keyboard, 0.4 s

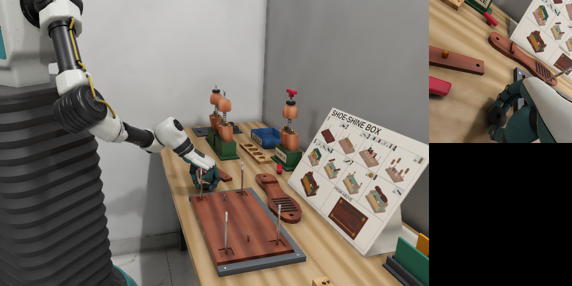R -37 516 1054, 0 100 0, 100 0 -1, 27, tips 15 27 124, 24 69 125, 6 69 125, -10 40 60, -21 39 54. Base. Camera 536, 0 33 94, 100 1 0

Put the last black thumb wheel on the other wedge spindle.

> d1 r31 x15 ring 0 1 -1 little 0 1 -1
